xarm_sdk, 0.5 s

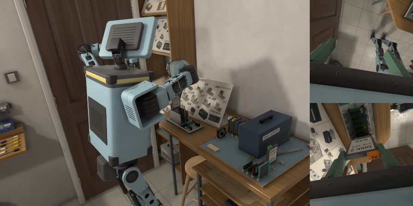R 456 107 198, 0 0 -100, -100 7 0, 69. L 312 410 348, 0 0 -100, 0 -100 0, 110. Base. Camera -476 -1079 791, 50 78 -39, 81 -57 -12
right.set_servo_cartesian([456.0, 106.8, 197.6, 179.9, 0.0, -94.1])
right.set_gripper_position(536)
left.set_servo_cartesian([311.8, 410.2, 348.3, -180.0, 0.0, 0.0])
left.set_gripper_position(850)
base.move(0.0, 0.0, 0.0)

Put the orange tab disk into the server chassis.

right.set_servo_cartesian([457.0, 107.4, 177.8, 180.2, -0.4, -94.1])
right.set_gripper_position(461)
left.set_servo_cartesian([311.8, 410.2, 348.2, -180.0, 0.0, 0.0])
